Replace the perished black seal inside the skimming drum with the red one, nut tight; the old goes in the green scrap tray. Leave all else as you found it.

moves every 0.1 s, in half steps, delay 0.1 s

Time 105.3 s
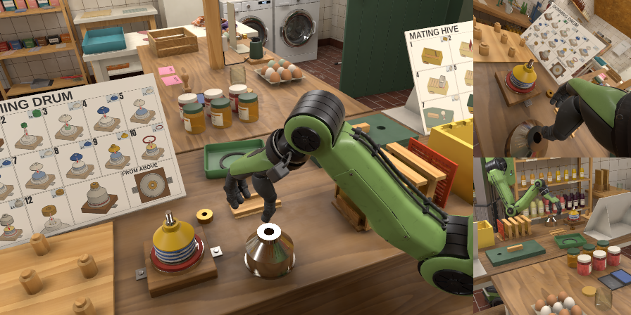C532 R497594370500600501425499566052t515515625i521582626m504583625r488582622e569594339

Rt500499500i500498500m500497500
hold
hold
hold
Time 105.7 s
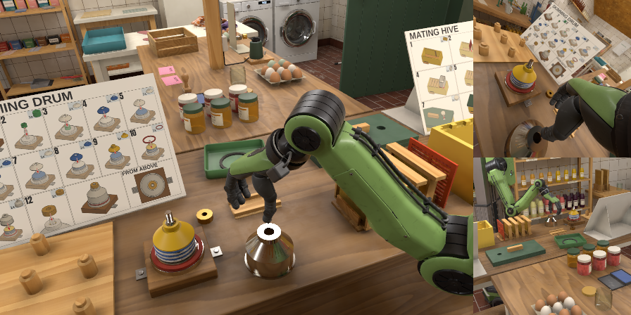C532 R497594370499600501425499566052t515514625i521581626m504581625r488582622e569594339

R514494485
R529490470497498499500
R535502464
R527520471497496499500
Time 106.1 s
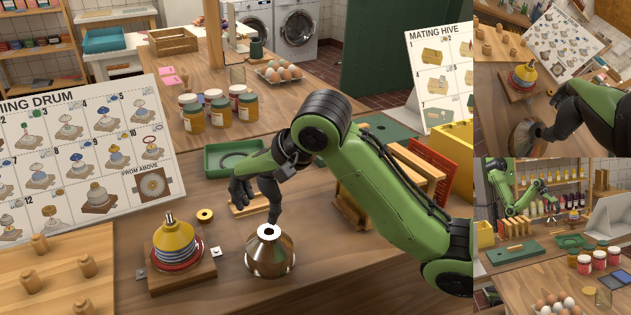C532 R501593366500600501424499565052t515514625i521581626m504580625r488582622e572596337

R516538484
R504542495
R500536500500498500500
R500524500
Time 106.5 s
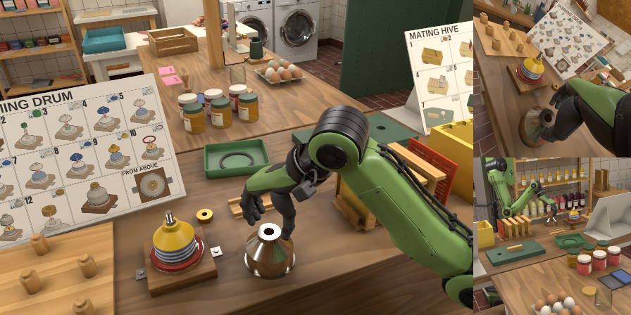C532 R504600363500600500423500564052t515514625i521581626m504580625r488581622e578599333

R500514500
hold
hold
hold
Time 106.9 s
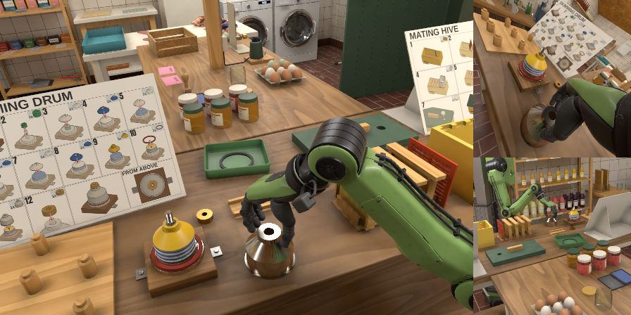C532 R504603363500600500423500563052t515514625i521581626m504580625r488581622e579599333

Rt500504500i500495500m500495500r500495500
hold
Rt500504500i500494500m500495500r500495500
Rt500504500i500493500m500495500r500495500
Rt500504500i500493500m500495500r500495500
